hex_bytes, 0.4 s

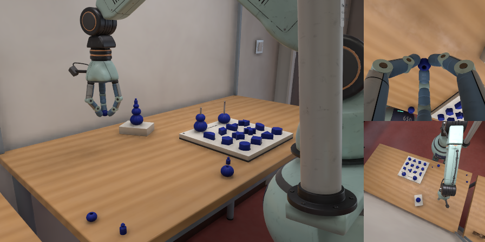R -228 227 857, -1 100 0, 67 1 75, 16, tips 0 -16 146, 13 8 146, -15 8 146. Base. Camera 365, 0 29 96, 100 0 0

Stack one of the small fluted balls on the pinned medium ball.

67DC567A8800800800FDE800800800800800800800800800800800800
